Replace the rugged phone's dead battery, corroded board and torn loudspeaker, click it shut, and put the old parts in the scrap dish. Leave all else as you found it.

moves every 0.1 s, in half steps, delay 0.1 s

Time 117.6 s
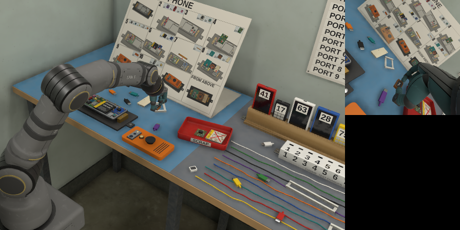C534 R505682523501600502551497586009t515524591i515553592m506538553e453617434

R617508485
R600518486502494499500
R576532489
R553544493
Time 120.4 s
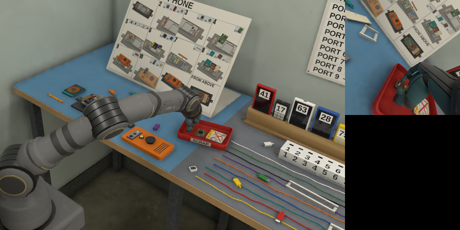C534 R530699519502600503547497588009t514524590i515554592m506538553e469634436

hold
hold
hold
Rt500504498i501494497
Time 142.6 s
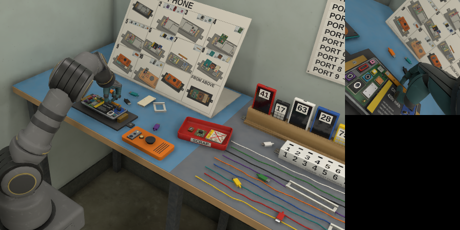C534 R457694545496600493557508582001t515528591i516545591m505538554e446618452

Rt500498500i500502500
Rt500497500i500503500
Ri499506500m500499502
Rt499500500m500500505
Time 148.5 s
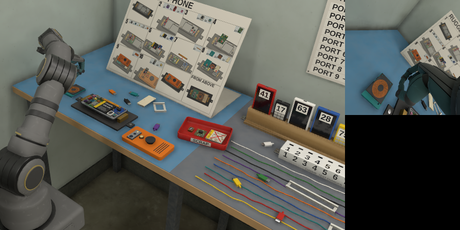C534 R419686572503600499558499581000t514533590i517543591m505538553e430629476

R485548510e498522520
R494534502
Rm500500501
Rm500500501
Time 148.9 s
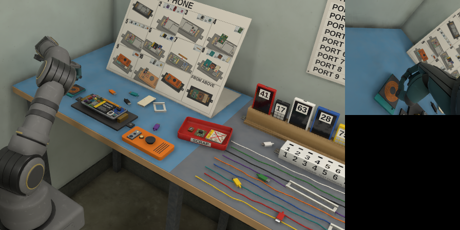C534 R416693573503600499558499582000t514533590i517543591m505537556e430632478

hold
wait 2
Rt500498503i499504505m500500504
Rt500489511i498519514m499501520
Rt495469515i499537515m498516540
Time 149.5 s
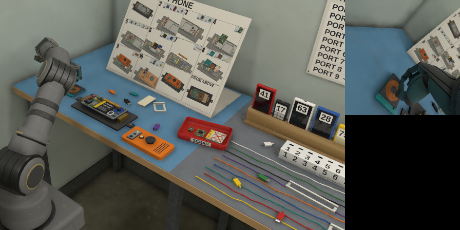C534 R417693573503600499558499582000t514530594i516549598m505536563e430632478

Rt498463511i502540507m498543543
Rt499470503m499551528
Rt501483498i502512497
Rt501491498m500519500
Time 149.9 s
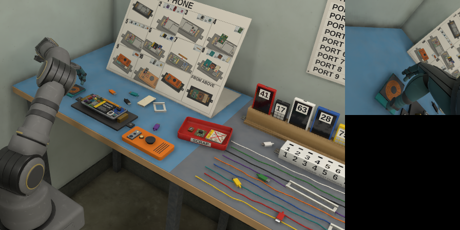C534 R417693573503600499558499582079t512494604i518588605m503583606e430632478

hold
hold
hold
Rt500510502i500494501m500495500
Rt500512502i500488501m500489500
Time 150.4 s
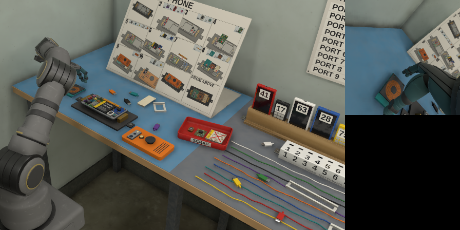C534 R417693573503600499558499582081t513489603i518588605m503590606e430632478

Rt500512501i500489500m500489500
Rt500510500m500489500
Rt500503500i500500499m500499500
Rt500508500i500497500m500496499
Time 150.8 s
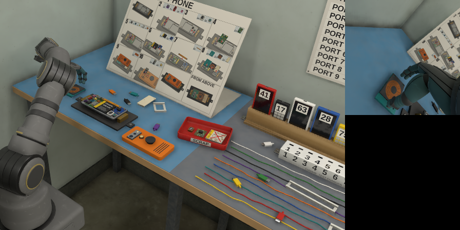C534 R417693573503600499558499582059t513504605i518575605m503576606e430632478

Rt500500499i500498500m500498500
Rt500502500i500496500m500495500
Rt500508500i500493500m500496500
Rt501522497i500484499m500492499
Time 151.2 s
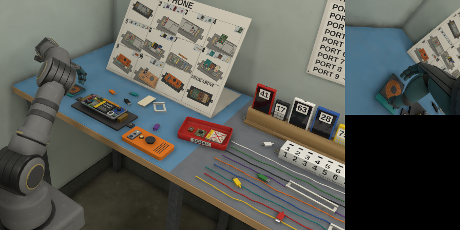C534 R417693573503600499558499582051t513508605i518571605m503573605e430632478

Rt500503500i500498500m500498500
Rt499492500i500505500m500501500
Ri500509500
hold
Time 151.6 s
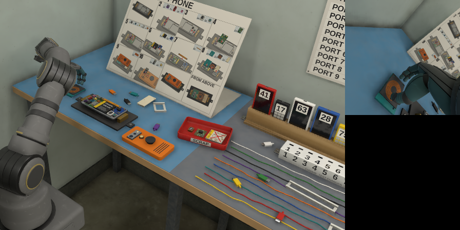C534 R417693573503600499558499582048t513510605i518570605m503571605e430632478

hold
hold
R503504500
R501510502
R501514502
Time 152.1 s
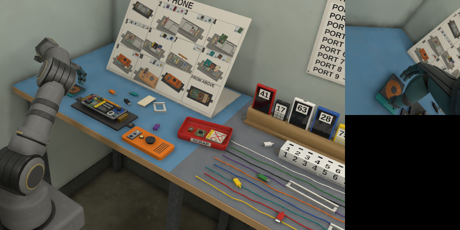C534 R417694573503600499558499582052t512507605i518572605m503571605e430632478

R501514502
R503512500
hold
hold
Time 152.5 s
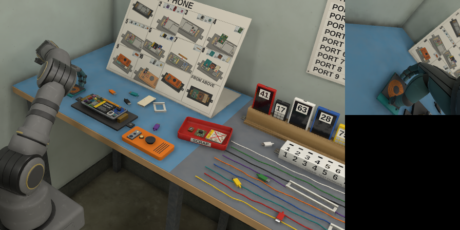C534 R417696574503600499558499582052t512507605i518572605m503571605e430633479

Rt501500500
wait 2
Rt500505500i500495500m500495500
hold
Ri500495500m500495500
Rt500505500i500495500m501500500
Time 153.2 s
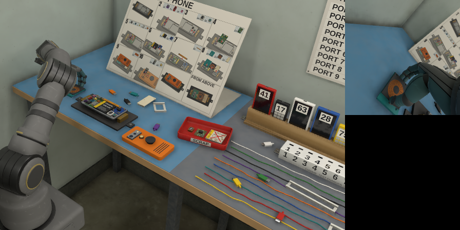C534 R417696574503600499558499582047t512508604i518567605m503569605e430633479

Ri500495500
Rt501500500i500498500
Rt501505500i500497500m500498500
Rt501510499i500494499m499496499
Rt501514499i500491499m499495499
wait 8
R502502499
R502496499
R502488499
R502482499
R502478499
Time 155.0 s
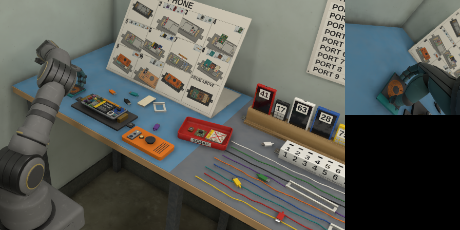C534 R417695574503600499558499582046t512509605i518567605m503569605e429633479

R502484499
hold
hold
hold
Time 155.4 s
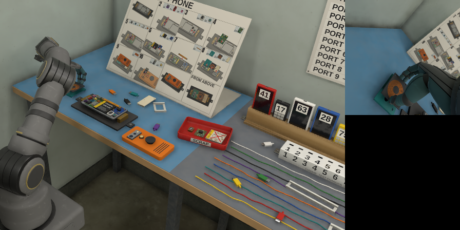C534 R417693574503600499558499582046t512509605i518566605m503569605e429632478

R502488499
R503474497
R509458492
R519448485
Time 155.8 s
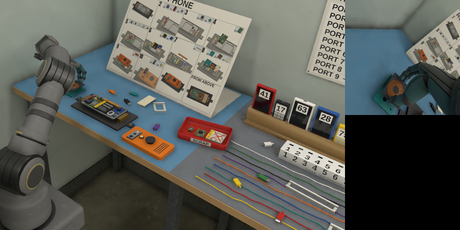C534 R417689573503600499558499582046t512509605i518566605m503569605e429631477

R531448472
R543456458
R561472442501500502500e536454437
R575484431e539452424
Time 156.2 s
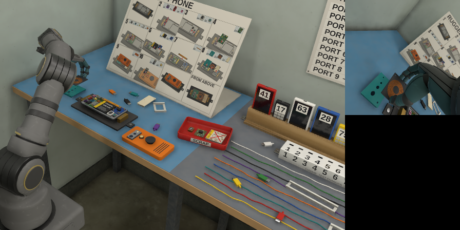C534 R424682567503600500558498582046t512509605i518566605m503569605e433624470

R585494421e534450415
R588498415500500503500e523450411
R591500416e513454412
R587500419500502503500e503460418
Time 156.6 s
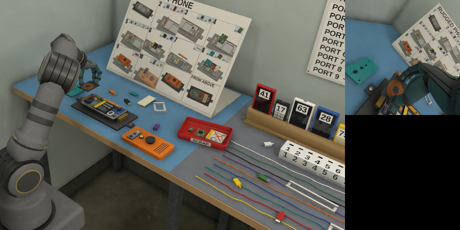C534 R438681553502600501558498582046t512509605i518566605m503569605e438615455

R577500430
R563502441
R549510455
R533520468
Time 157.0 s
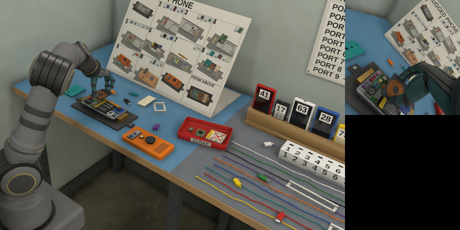C534 R450682543501600501558498581046t512509605i518566605m503569605e437611445

R520526481
R511526491
hold
R502508499
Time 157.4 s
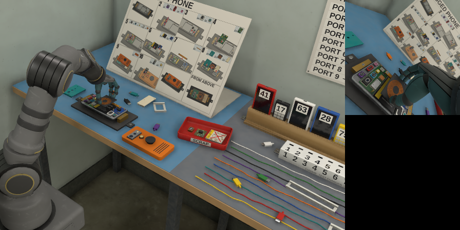C534 R452686540501600501558499581046t512509605i518566605m503569605e437611444

hold
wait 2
R501504502503500503500
R501508502504502505500
R503512500
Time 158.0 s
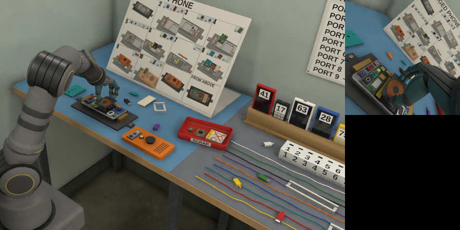C534 R452687540501600501558499581046t512509605i518566605m503569605e437611444

R503512500
R501510502
R501510502
hold
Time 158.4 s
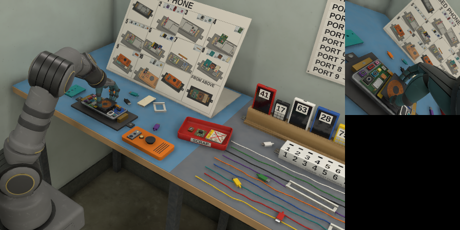C534 R453689540499600502559499581046t512509605i518566605m503569605e438611445

hold
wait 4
Rt501509500i500496500m500498500
Rt501501500i500504500m500503500
Rt501495500i500509500m500506500
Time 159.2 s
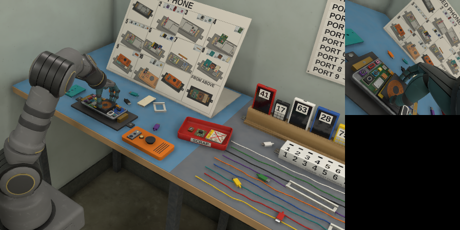C534 R453689540499600502559499581047t512509605i518567606m503569605e438611445

Rt501494500i500510500m500507500
Ri500506500
Rm500502500
hold
hold
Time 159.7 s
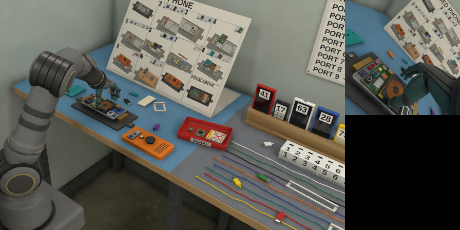C534 R453689540499600502559499581060t513503605i518576606m503576605e438611445

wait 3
R502498499
R500486500
R498472501
R491458508
R481452518
R461462534
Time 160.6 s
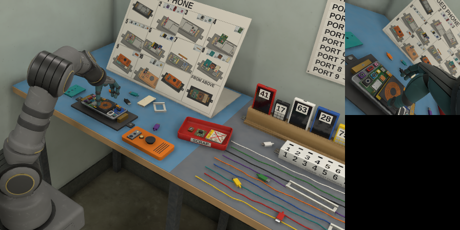C534 R452685541499600502559499581060t513503605i518576606m503576605e436610444

R440476554499500498500e511520545
R421490571
R408496583497498497500
R400500589
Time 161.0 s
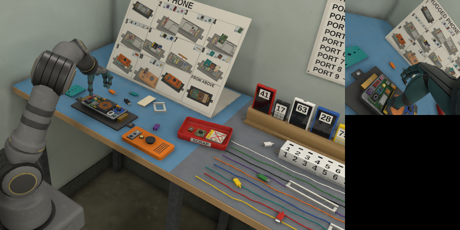C534 R441680551500600501559499581060t513503605i518576606m503576605e438615454

R398502590497498497500
R404514585
R414528575500500497500
R433548557500498497500e469558569
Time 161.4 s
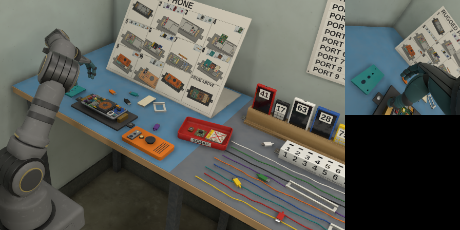C534 R424682566501600499558500581060t513503605i518576606m503576605e433625471

R455562539
R476562522
R490550510
R497530503
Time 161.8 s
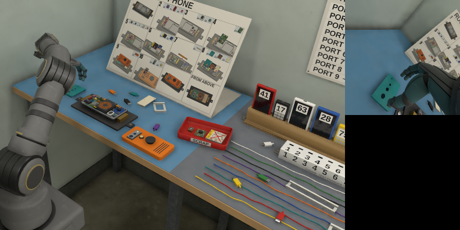C534 R416692573503600499558499582060t513503605i518576606m503576605e430632478

hold
hold
hold
hold
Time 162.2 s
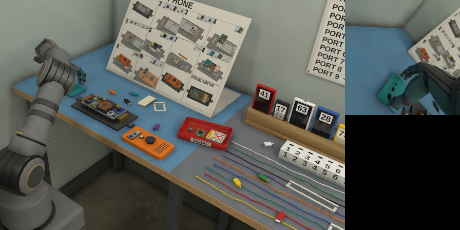C534 R416694573503600499558499582060t513503605i518576606m503576605e430632478

R502506499t500498500i500502500m500502500
R503512497500498500500
R503516497
R503514497
hold
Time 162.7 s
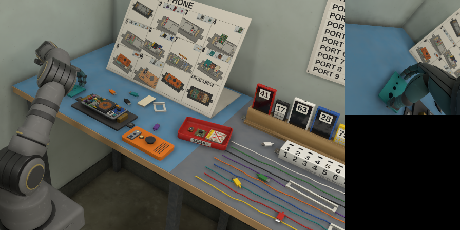C534 R416697573503600499557499582064t513501605i518577606m503578605e430632478

R502504499
Rt500503500i500498500m500499500
Rt500508500i500495500m500497500
Rt500514500i499491500m500495500
Rt500511500i499493500m500496500
R502504499t501515500i500491500m501493500
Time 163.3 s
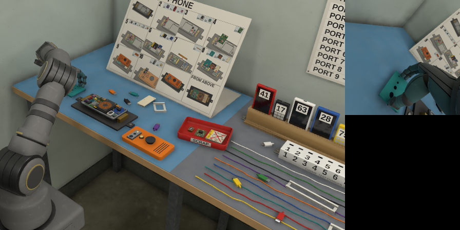C534 R416697572503600499557499582057t513505605i518573605m503576605e430632478

R502506499t501521498i500488499m501491499
Ri500487499
Rt501522498
hold
hold
R500504500
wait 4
R503502500
R503496500
R503488500
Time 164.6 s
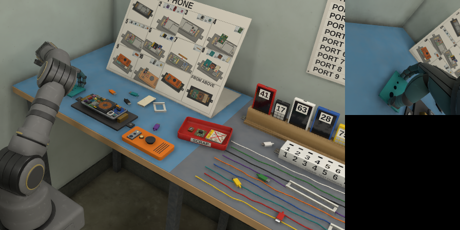C534 R416697573503600499557499582057t513505605i518573605m504576605e430632478

R502482499
R502478499
R500484500
hold
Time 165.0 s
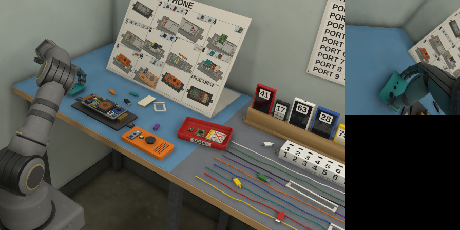C534 R416694573503600499557499582057t513505605i518573605m504576605e430632477

hold
R502498499
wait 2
R503486497
R505472496
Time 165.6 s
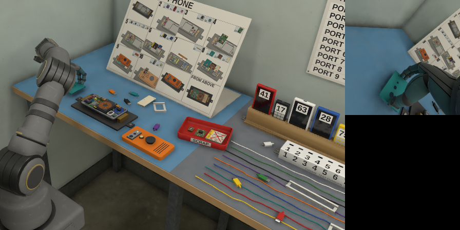C534 R416693573503600499557499582057t513505605i518573605m504576605e430631477

R511454488
R521444478
R537448463
R554460446e531454444
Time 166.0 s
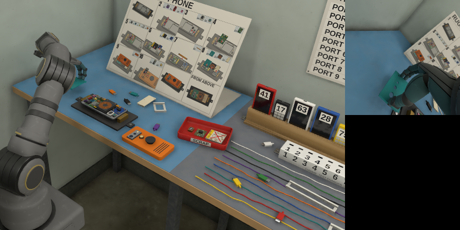C534 R419685570503600500557499582057t513505605i518573605m504576605e431627473

R570478430500502500500e537448429
R581488419e533446417
R581496419
R573500425498502501500
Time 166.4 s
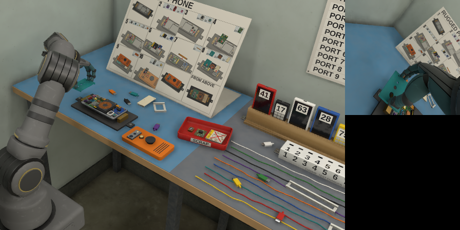C534 R432682557503600500557498582057t513505605i518573605m504576605e437618460

R557506441
R543512458498502501500
R525518474
R513522487
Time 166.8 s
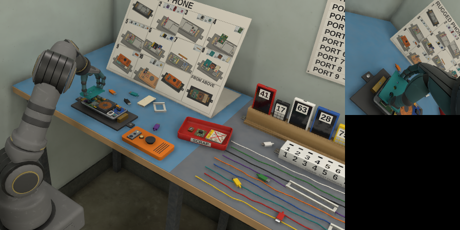C534 R440684549502600500558499581057t513505605i518573605m504576605e437613452

R506518495
hold
hold
hold
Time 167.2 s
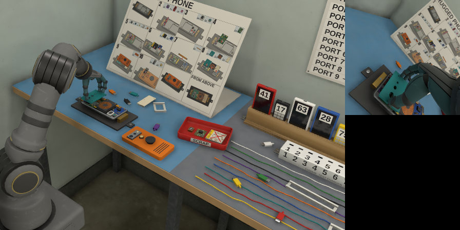C534 R440686548502600500558499581057t513505605i518573605m504576605e437613452

hold
R502504499501502502500
R502508499501504502500
R502510499501504502500
R502510499
R502510499
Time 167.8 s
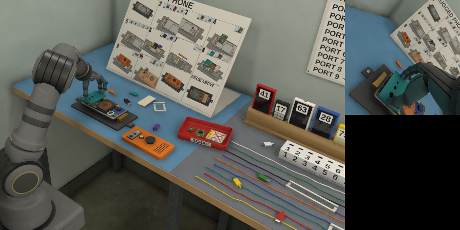C534 R440688548502600500560499580057t513505605i518573605m504576605e437614452

R502510499
hold
hold
R500500500
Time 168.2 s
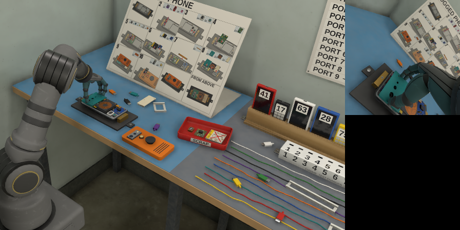C534 R440689548502600500560499580057t513505605i518573605m504576605e437614453

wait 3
R502504499t501520498i499489499m500492499
R502508499t501512500i499494500m500495500
R502512499t500503500i500499500m500498500
R502516499t500500499i500501500m500499500
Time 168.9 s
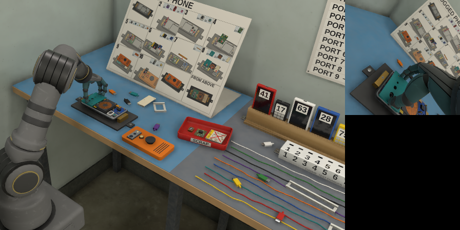C534 R440689548502600501560498580057t512505605i518573605m504576605e437614453

R502520499
R502524499i500502500m500498500
hold
Rt501500501m500497501
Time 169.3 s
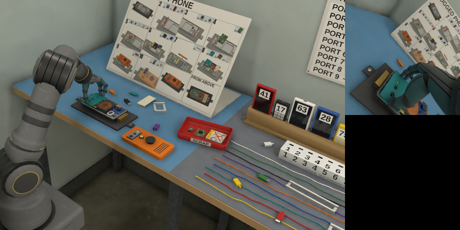C534 R440690548502600501560498580058t512504604i518574605m503576604e437614453

R503514500
R503508500m500496501
R503504500m500496501
R502500499t501501501i500502500m500496501
hold
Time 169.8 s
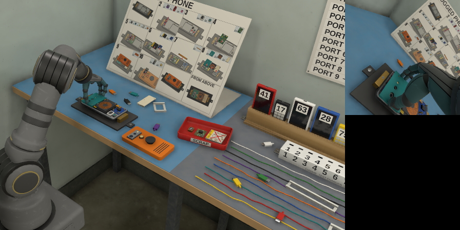C534 R440690548502600501560498580058t512504604i518574605m503575605e437614453

hold
Rt501506500i500496500
R502502499t501514499i500490500m500495499
Rt501522497i499485499m500492498
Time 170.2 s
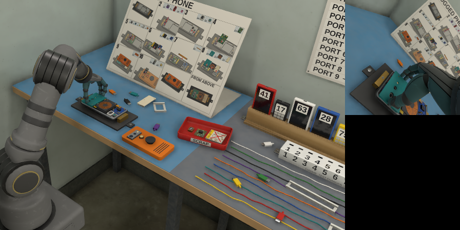C534 R440689548502600500560499580057t512505605i518573605m503576605e437614453

hold
Rt501520498i500488499m500493499
Rt501509501i500496501m500498500
Rt501497500i500505500m500504500
Rt500492500i500509500m500506500
Rt500490499i500510499m500507500
Rt500491499i500508499m500504500
Rt501494499i500502500m500501500
